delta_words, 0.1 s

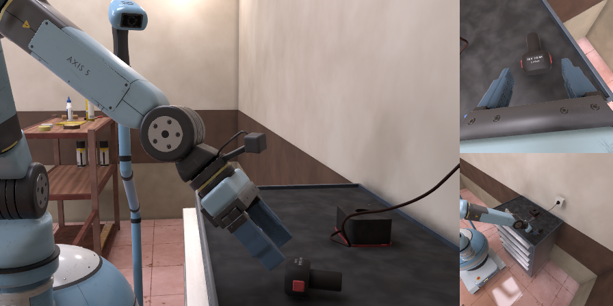R 68 250 622, 67 72 -17, -25 0 -97, 77. Camera 318, 0 18 98, 100 0 0

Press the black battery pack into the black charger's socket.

R right 11 down 14 near 1
